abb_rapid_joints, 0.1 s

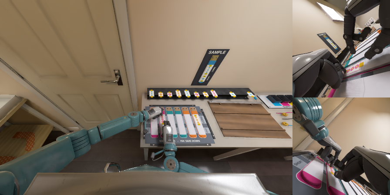R joints 3 26 -67 98 98 70 -68, 376 -113 41, 77 0 -64, 64 -12 76, 9, tips 15 29 124, 15 64 125, 6 44 74. L joints 37 11 -73 66 -29 5 66, 463 -106 21, 30 -51 -81, -41 70 -59, 0, tips 21 -44 80, 17 -46 124, 6 -44 75. Torso joints 425. Base. Head 0 50. Camera 111 0 627, 64 0 -77, 0 -100 0
T_ROB_R: MoveAbsJ [2.8,26.3,-66.9,97.7,97.7,70.1,-68.5], vmax, fine, tool0;
T_ROB_R: g_MoveTo 9.2;
T_ROB_R: Set_thumb [14.7,29.5,123.9];
T_ROB_R: Set_index [15.1,63.5,125.1];
T_ROB_R: Set_middle [6.3,43.7,74.4];
T_ROB_L: MoveAbsJ [37.2,11.3,-73.2,65.7,-29.1,4.8,65.8], vmax, fine, tool0;
T_ROB_L: g_MoveTo 0.0;
T_ROB_L: Set_thumb [20.9,-44.0,80.2];
T_ROB_L: Set_index [17.5,-46.3,124.0];
T_ROB_L: Set_middle [5.8,-44.0,74.6];
Set_torso [424.6];
Set_base [0.0,0.0,0.0];
Set_head [0.1,50.0];

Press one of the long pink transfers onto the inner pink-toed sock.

T_ROB_R: MoveAbsJ [2.7,26.9,-66.6,98.7,98.0,69.9,-68.8], vmax, fine, tool0;
T_ROB_R: g_MoveTo 9.5;
T_ROB_R: Set_thumb [14.9,29.2,123.9];
T_ROB_R: Set_index [14.6,64.1,125.1];
T_ROB_R: Set_middle [6.2,43.6,74.4];
T_ROB_L: MoveAbsJ [36.3,10.5,-71.9,63.9,-29.5,6.2,64.7], vmax, fine, tool0;
T_ROB_L: Set_thumb [20.9,-44.2,80.3];
T_ROB_L: Set_index [16.8,-47.2,124.8];
T_ROB_L: Set_middle [5.8,-44.0,74.5];
Set_base [0.0,0.1,0.0];
Set_head [0.0,49.9];
